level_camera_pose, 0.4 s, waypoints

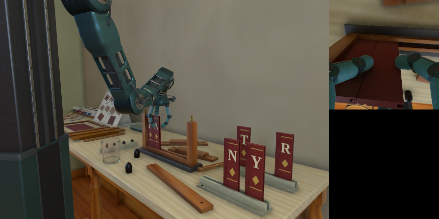R -37 207 1073, -10 99 2, 20 4 -98, 36, tips 0 -26 153, 23 13 152, -23 13 152. Base. Camera 364, 0 13 99, 100 2 0
R491552518490599502520504402036t500500500i500500500m500500500 B500500500

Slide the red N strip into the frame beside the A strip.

R493538516490599503520505402036i499499500
